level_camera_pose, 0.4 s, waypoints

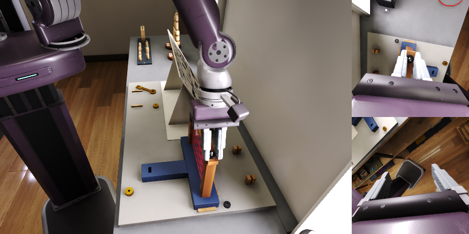R -467 283 222, 43 90 7, -27 21 -94, 94. L 84 378 325, 4 96 -29, -99 0 -12, 19. Base. Camera 602, 0 64 77, 100 -1 0
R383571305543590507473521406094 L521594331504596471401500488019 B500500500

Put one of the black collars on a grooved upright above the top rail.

L521595331504596471401500487013
